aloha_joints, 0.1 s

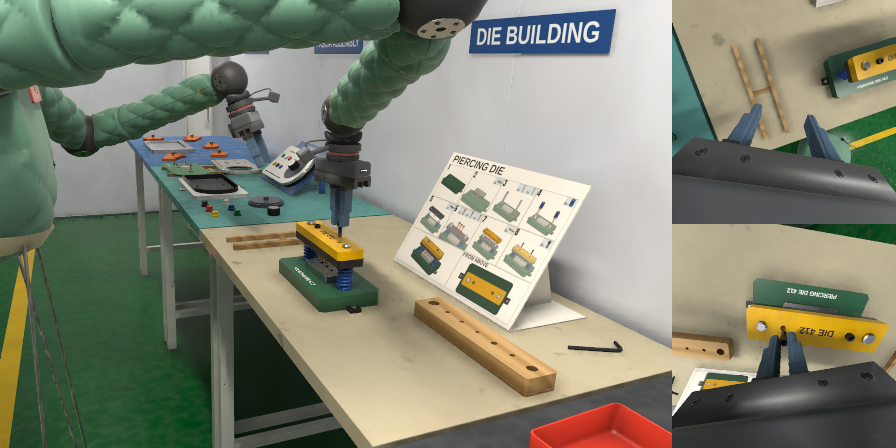R joints 102 35 -115 114 -88 69 -120, 682 -74 1021, 0 0 -100, -29 96 0, 11. L joints 36 59 -32 128 -113 88 19, 660 296 1082, 34 -23 -91, -55 -83 0, 60. Torso joints 777. Base. Camera 141 -1060 1315, 46 85 -26, 88 -46 4
[0.634, 1.030, -0.562, 2.243, -1.977, 1.543, 0.324, 0.54, 1.788, 0.604, -2.016, 1.988, -1.542, 1.205, -2.100, 0.10, 0.777, 0.000, 0.000, 0.000]

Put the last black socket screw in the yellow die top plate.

[0.634, 1.030, -0.563, 2.243, -1.977, 1.543, 0.324, 0.54, 1.785, 0.609, -2.017, 1.995, -1.551, 1.197, -2.104, 0.00, 0.777, 0.000, 0.000, 0.000]
